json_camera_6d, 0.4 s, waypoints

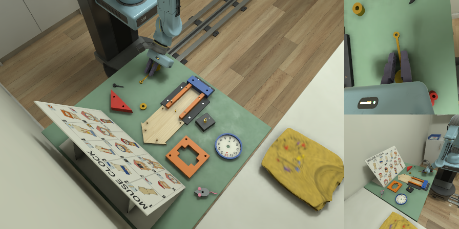R -97 -176 1027, -44 82 37, -79 -55 28, 13. Base. Camera 1610, 1 -46 -89
{"arm": {"position": [-0.097, -0.176, 1.027], "rotation": [-0.436, 0.166, -0.885, -0.786, -0.550, 0.284], "gripper": 0.013}, "base": [0.000, 0.000, 0.000]}

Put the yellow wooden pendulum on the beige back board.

{"arm": {"position": [-0.097, -0.172, 1.034], "rotation": [-0.430, 0.171, -0.886, -0.790, -0.546, 0.278], "gripper": 0.013}, "base": [0.000, 0.000, 0.000]}
